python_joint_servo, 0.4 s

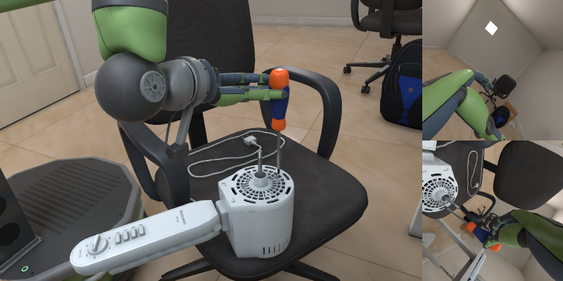R joints 99 62 -21 86 -90 -98 -83, 40 -808 775, 67 -73 -17, 69 69 -24, 21, tips 27 49 145, 24 87 145, 6 82 147. L joints -21 51 0 139 -4 -82 56, 532 -87 1015, 38 -88 -27, -92 -36 -12, 118, tips 15 27 141, 23 -110 144, 6 -110 144. Torso joints 522. Camera -432 -980 987, 72 47 -52, 50 -86 -10
right.servo_j([1.736, 1.077, -0.366, 1.506, -1.576, -1.714, -1.450])
right.gripper.move(0.021)
right.move_thumb(0.027, 0.049, 0.145)
right.move_index(0.024, 0.087, 0.145)
right.move_middle(0.006, 0.082, 0.147)
left.servo_j([-0.360, 0.889, 0.008, 2.429, -0.073, -1.438, 0.972])
left.gripper.move(0.118)
left.move_thumb(0.015, 0.027, 0.141)
left.move_index(0.023, -0.110, 0.144)
left.move_middle(0.006, -0.110, 0.144)
torso.move(0.522)

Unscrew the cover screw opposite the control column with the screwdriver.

right.servo_j([1.726, 0.961, -0.143, 2.043, -0.861, -1.572, -1.694])
right.gripper.move(0.006)
right.move_thumb(0.028, 0.089, 0.131)
right.move_index(0.023, 0.063, 0.142)
right.move_middle(0.006, 0.066, 0.142)
left.servo_j([-0.360, 0.892, 0.008, 2.428, -0.074, -1.440, 0.972])
